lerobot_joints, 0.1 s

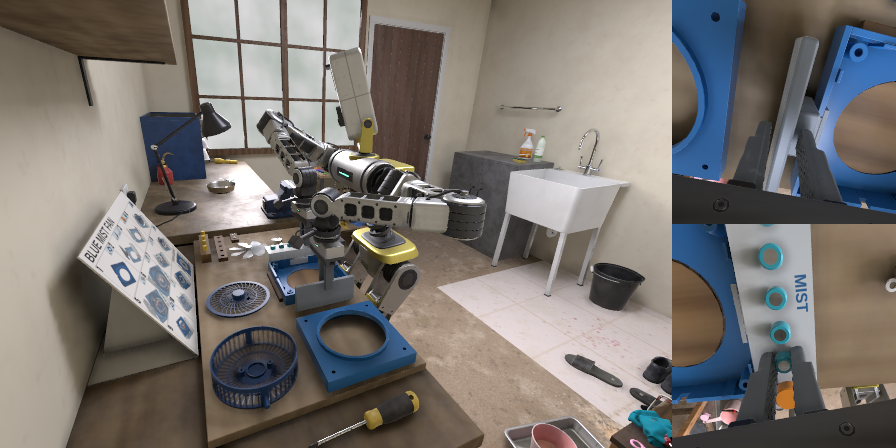R joints 121 -3 -110 111 -65 61 95, 274 66 88, 0 0 -100, 11 -99 0, 14. L joints 123 83 -122 130 -86 89 -134, 311 320 87, -1 0 -100, -2 -100 0, 24. Torso joints 368. Base. Camera 590 959 514, -40 -84 -36, -91 42 3
{"right_j1.pos": 120.7, "right_j2.pos": -2.7, "right_j3.pos": -110.3, "right_j4.pos": 110.8, "right_j5.pos": -65.3, "right_j6.pos": 61.0, "right_j7.pos": 94.8, "right_grip.pos": 13, "left_j1.pos": 123.3, "left_j2.pos": 82.8, "left_j3.pos": -122.1, "left_j4.pos": 130.5, "left_j5.pos": -85.8, "left_j6.pos": 88.6, "left_j7.pos": -134.4, "left_grip.pos": 22, "t1.pos": 368.3, "forward.pos": 0.0, "left.pos": 0.0, "turn_left.pos": 0.0}

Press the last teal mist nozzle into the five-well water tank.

{"right_j1.pos": 120.7, "right_j2.pos": -2.5, "right_j3.pos": -110.2, "right_j4.pos": 110.9, "right_j5.pos": -65.2, "right_j6.pos": 61.1, "right_j7.pos": 94.7, "right_grip.pos": 0, "left_j1.pos": 123.4, "left_j2.pos": 82.8, "left_j3.pos": -122.0, "left_j4.pos": 130.4, "left_j5.pos": -85.7, "left_j6.pos": 88.7, "left_j7.pos": -134.4, "left_grip.pos": 22, "t1.pos": 368.0, "forward.pos": -0.2, "left.pos": 0.0, "turn_left.pos": 0.0}
